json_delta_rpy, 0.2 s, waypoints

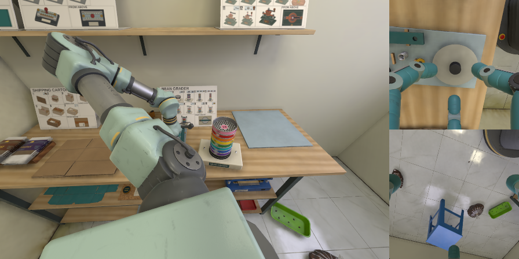R 281 -518 321, 1 0 -100, 42 91 0, 140, tips 0 -79 146, 67 39 146, -68 39 147. L 71 546 153, 0 0 -100, 30 -95 0, 50, tips 0 33 146, 28 -16 146, -29 -16 146. Base. Head 74 41. Camera 45 81 647, 21 73 -65, 96 -28 0

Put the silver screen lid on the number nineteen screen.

{"right": {"position": {"x": 0.6, "y": 0.7, "z": 0.0}, "rotation": {"roll": -0.2, "pitch": 0.0, "yaw": 0.5}, "thumb": {"thumb_x": 0.0, "thumb_y": -0.1, "thumb_z": 0.5}, "index": {"index_x": 0.0, "index_y": 0.1, "index_z": -0.1}, "middle": {"middle_x": -0.1, "middle_y": 0.0, "middle_z": 0.4}}, "left": {"position": {"x": -42.1, "y": 4.6, "z": -62.8}, "rotation": {"roll": 0.1, "pitch": 0.4, "yaw": -1.0}, "thumb": {"thumb_x": 0.0, "thumb_y": 0.1, "thumb_z": -0.4}, "index": {"index_x": -0.1, "index_y": 0.1, "index_z": -0.1}, "middle": {"middle_x": -0.2, "middle_y": 0.0, "middle_z": 0.0}}, "base": {"forward": 0.0, "left": 0.2, "turn_left": -0.1}, "head": {"pan": -0.2, "tilt": 0.0}}
